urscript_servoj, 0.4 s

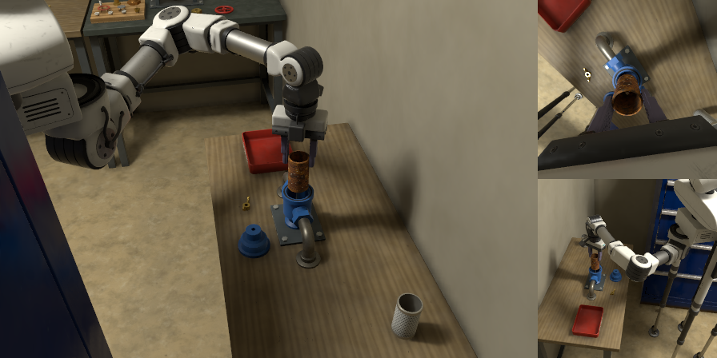R joints -40 103 83 115 75 91 59, 651 -143 1000, 0 0 -100, 71 -70 0, 48. Torso joints 643. Base. Camera 146 -868 1662, 39 67 -63, 86 -52 -1
servoj([-0.6969, 1.7909, 1.4405, 2.0065, 1.3154, 1.5933, 1.0259])
rq_move(145)
set_torso([0.643])
set_base([0.000, 0.000, 0.0000])

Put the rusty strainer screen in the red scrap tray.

servoj([-0.7405, 1.8616, 1.3152, 1.9359, 1.2033, 1.6958, 1.0979])
rq_move(154)
set_base([0.000, 0.000, 0.0001])
